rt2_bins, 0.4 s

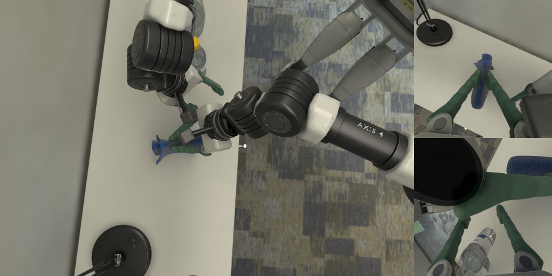R 606 -164 117, -34 31 -88, 92 -5 -38, 68. L 741 -119 158, 57 -31 -76, -47 -88 0, 7. Camera 741 -12 859, -9 -10 -99, -76 65 1

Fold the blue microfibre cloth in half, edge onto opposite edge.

0 128 128 128 128 128 128 115 131 134 118 130 131 130 246
